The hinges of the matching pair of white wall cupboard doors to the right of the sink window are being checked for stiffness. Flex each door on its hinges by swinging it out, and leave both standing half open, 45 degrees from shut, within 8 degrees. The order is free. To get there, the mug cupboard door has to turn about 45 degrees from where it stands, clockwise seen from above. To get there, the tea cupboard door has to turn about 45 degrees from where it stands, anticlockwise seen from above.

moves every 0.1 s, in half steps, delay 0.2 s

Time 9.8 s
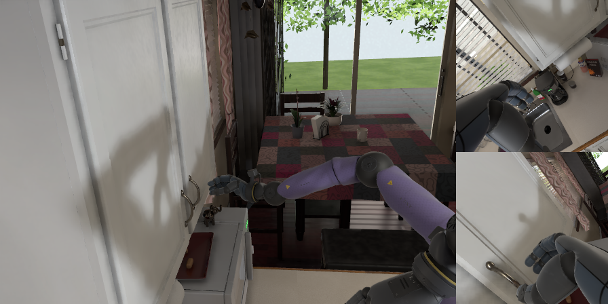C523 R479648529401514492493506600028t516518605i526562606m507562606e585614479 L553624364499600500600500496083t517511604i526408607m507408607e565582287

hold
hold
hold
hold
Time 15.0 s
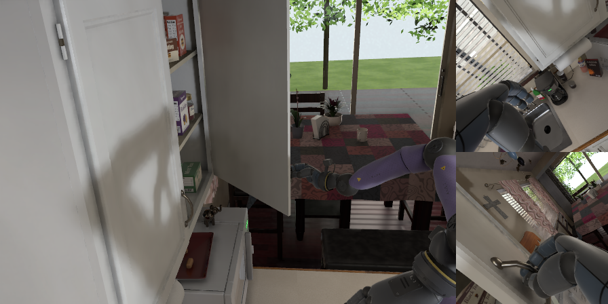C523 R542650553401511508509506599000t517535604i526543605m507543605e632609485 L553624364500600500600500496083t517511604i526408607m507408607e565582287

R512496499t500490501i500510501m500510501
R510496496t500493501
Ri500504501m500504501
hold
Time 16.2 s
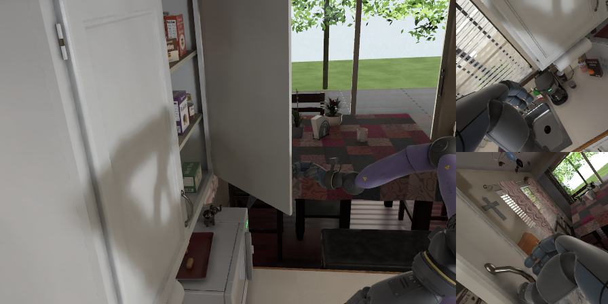C523 R548650552401511508509506599027t516519605i526562607m507562607e636607483 L553624364500600500600500496083t517511604i526408607m507408607e565582287

R536496424
R510498408496502498500
R485498401
R460498404496500500500
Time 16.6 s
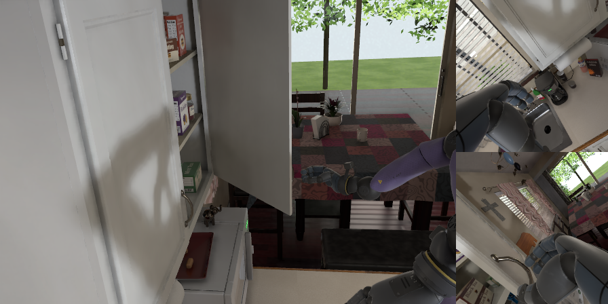C523 R554650538401512510510508599028t516519605i526562607m507562607e640598477 L553624364499600500600501496083t517511604i526408607m507408607e565582287

R444498413496502500500
R430498423496502500500
R423498430496500500500
R417498438496500500500
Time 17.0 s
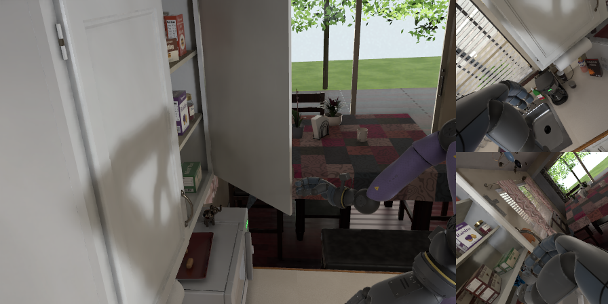C523 R543650520401512511512511599028t516519605i526562607m507562607e630592474 L553624364500600500600500496083t517511604i526408607m507408607e565582287

R413496444496502500500
R410496452496502500500
R406496460
R404496465498500500500
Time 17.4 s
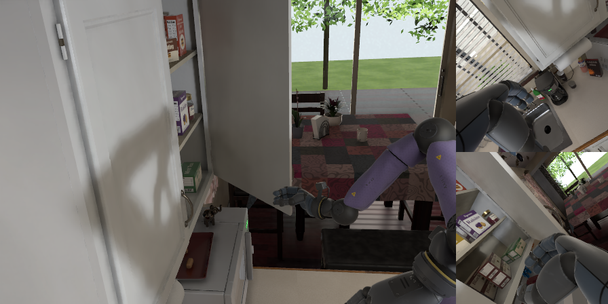C523 R524650508402514512514514598028t516519605i526562607m507562607e615593475 L553624364499600500600501496083t517511604i526408607m507408607e565582287

R401496471496500500500
R401494475e416518488
R401494479498500500500e422528490
R407494486e428534491
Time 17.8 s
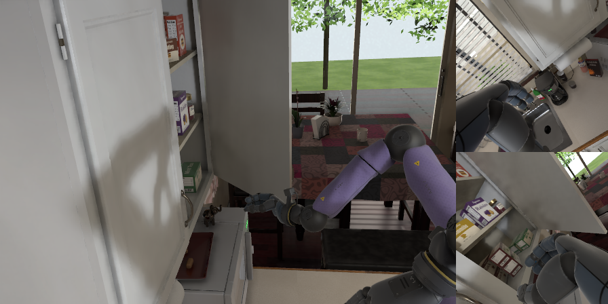C523 R502650503402514512514515598028t516519605i526562607m507562607e597596474 L553624364499600500600501496083t517511604i526408607m507408607e565582287

R416496492498500500500e433528485
R432496495e445526485
R448496498e458528492
R466496498e472522495
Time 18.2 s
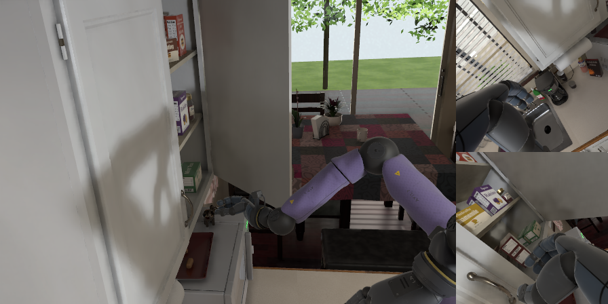C523 R481650502402515513515516597028t516519605i526562607m507562607e583602472 L553624364499600500600501496083t517511604i526408607m507408607e565582287

R480494499
hold
hold
R504496496
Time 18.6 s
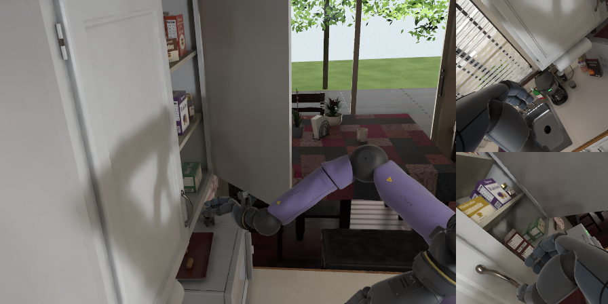C523 R477650503402515513515516598028t516519605i526562607m507562607e579605471 L553624364499600500600501496083t517511604i526408607m507408607e565582287

hold
hold
hold
hold
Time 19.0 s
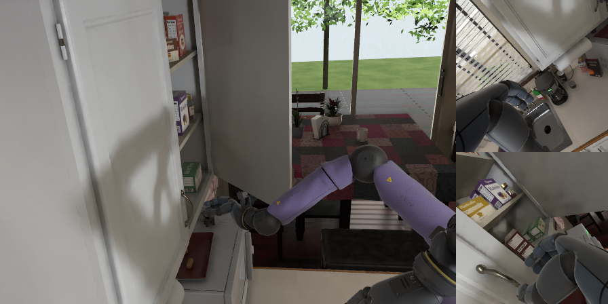C523 R477650503402515512515516598028t516519605i526562607m507562607e579605471 L553624364499600500600501496083t517511604i526408607m507408607e565582287

R504496498
hold
hold
hold
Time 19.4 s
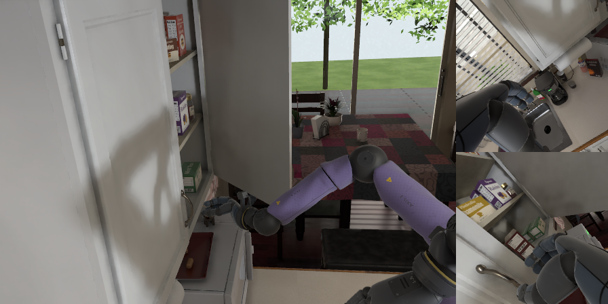C523 R477650503402515512515516598028t516519605i526562607m507562607e579605471 L553624364499600500600500496083t517511604i526408607m507408607e565582287

R490496498
R476496501t500505500i500495500m500495500
R464496500
R458496500t500505500i500495500m500495500
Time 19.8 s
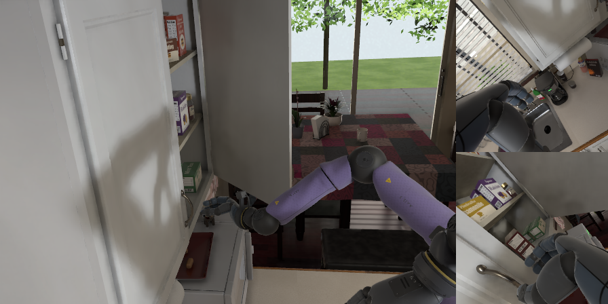C523 R475650503402515513515516598026t516519605i526561607m507561607e577606469 L553624364499600500600501496083t517511604i526408607m507408607e565582287

R462496500t500504500i500495500m500495500
R470496501t500503500i500495500m500495500e474524491
R480496499t500503500i500495500m500495500e484524499
R490498500t500504500i500495500m500495500e490520502
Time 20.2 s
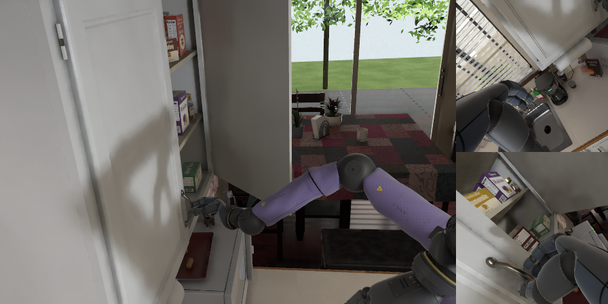C523 R466650504402515512515516598014t517525605i526554607m507554607e570609466 L553624364500600500600500496083t517511604i526408607m507408607e565582287

R496496498t500504500i500495500m500495500
Rt500504500i500495500m500495500
Rt500504500i500495500m500495500
R502496496t500504500i500496500m500496500
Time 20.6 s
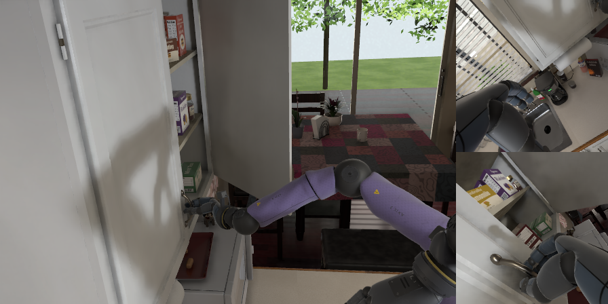C523 R464650505402515513515516598004t517529606i526548607m507548607e569612466 L553624364499600500600501496083t517511604i526408607m507408607e565582287

Rt500504500
Rt500505500
Rt501506498i500495498m500497499
Rt502518492i500487493m500493496
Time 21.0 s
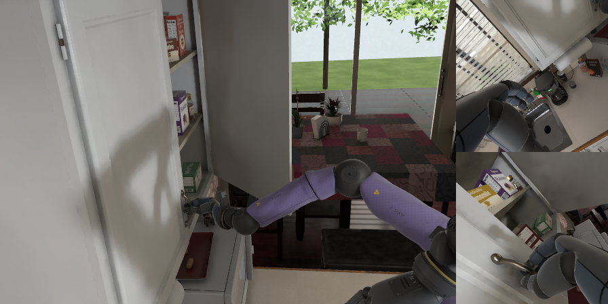C523 R464650505402515513515516598000t517533606i526545607m507545607e569612466 L553624364499600500600501496083t517511604i526408607m507408607e565582287

R504496496t504528484i500480487m500489493
R506496496t504529483i500480486m500489493
R510496496i500480487m500489494
R514496497t504526485
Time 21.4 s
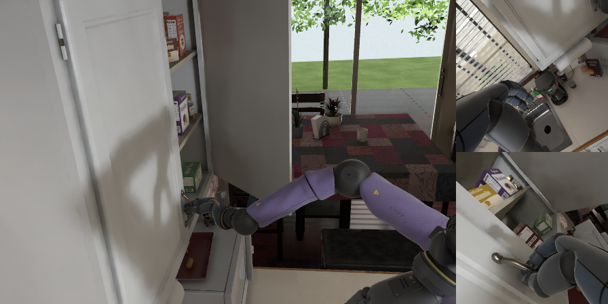C523 R463650504402515513515516598000t517537604i526542605m507542605e569612466 L553624364500600500600500496083t517511604i526408607m507408607e565582287

R520496495498502500500
R534496492498506500500
R549496488498508500500
R563496483500510500500
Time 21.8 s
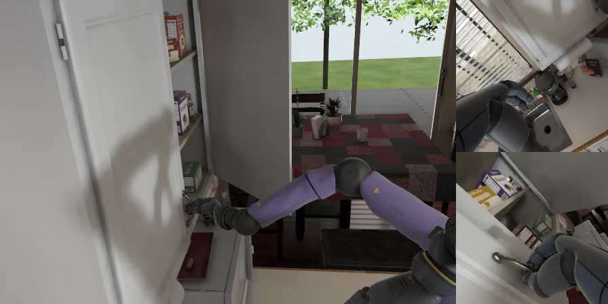C523 R466650504402515515517516597000t517537604i526542605m507542605e571610467 L553624364500600500600500496083t517511604i526408607m507408607e565582287

R573496477500512500500t504527484
R583496472498514500500
R590496464498514500500e543478518
R592496458498516498500m500491495e541480514
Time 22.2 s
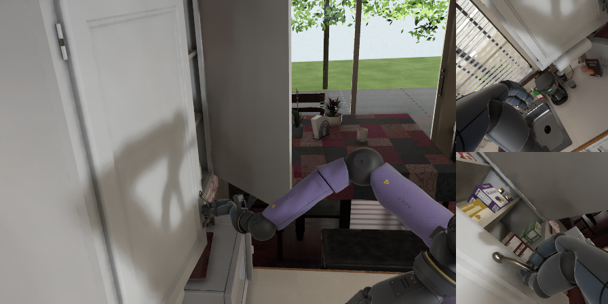C523 R481650499404515523525516595000t517536604i526541605m507541605e579604470 L553624364500600500600500496083t517511604i526408607m507408607e565582287

R592496454498516498500
R588496450500516500500
R587496446500518500500
R585498442498518500500e512494505
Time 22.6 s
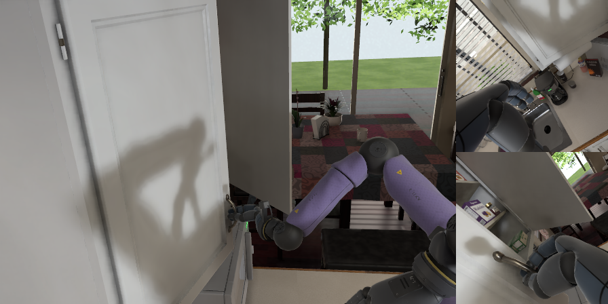C523 R500650490407515534537516592000t517536604i526541605m507541605e587600472 L553624364500600500600500496083t517511604i526408607m507408607e565582287

R581498438498516500500e508506510
R577498434498516500500e496502500
R573498431498516498500
R565498433498514498500
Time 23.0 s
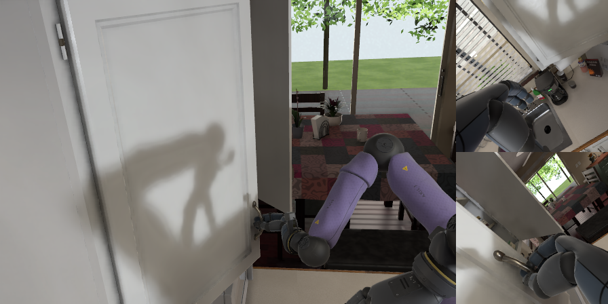C523 R516650477412515546548516586000t517536604i526541605m507541605e588599472 L553624364500600500600500496083t517511604i526408607m507408607e565582287

R557498437498514500500t503522489i500486491m500494497e468482464
R546498448498512500500t501508497i500495497m500498499
R534500458498508500500t500499500i500501500m500501500
R523500471498506500500t500497500i500503500m500503500
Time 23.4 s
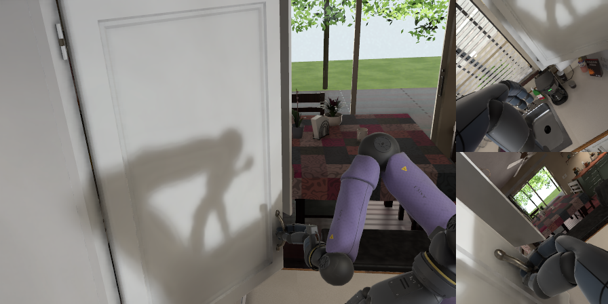C523 R528650465418516554557515581000t517535604i526541605m507541605e582595465 L553624364500600500600500496083t517511604i526408607m507408607e565582287

R515498481t500496500i500505500m500505500
R511498488t500491501i500513501m500511501
R510498492t500491500i500515501m500514501
R506498494t500495501i500512501m500511501
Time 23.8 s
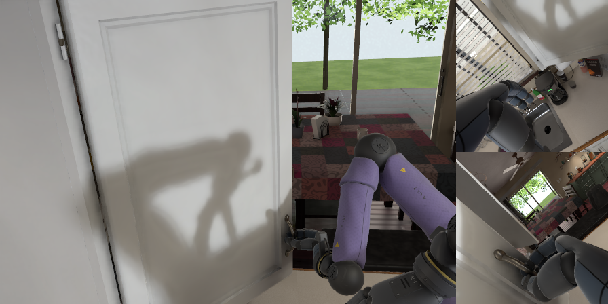C523 R532650461419517557559516579001t517530605i526547605m507547605e580595463 L553624364499600500600501496083t517511604i526408607m507408607e565582287

Ri500504501m500504501
Ri500500501m500499501
Rt500501500i500498500
hold
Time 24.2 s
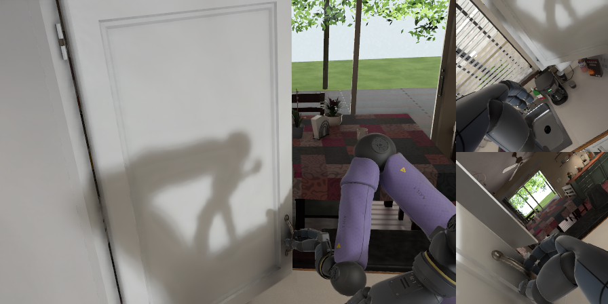C523 R532650460419517556559516579016t517525606i526556606m507556606e580595463 L553624364499600500600501496083t517511604i526408607m507408607e565582287

hold
R508496494498500498500t500493500i500507500m500507500
R515496489496500494500
R523496483492502490500
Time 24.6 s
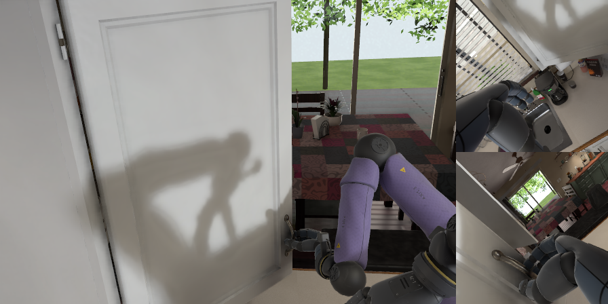C523 R532650460419518556559516579017t516524606i526556607m507556607e580595463 L553624364500600500600500496083t517511604i526408607m507408607e565582287

R529494479489504485500
R535494478485508481500
R541494478483514477500
R541494482483518479500
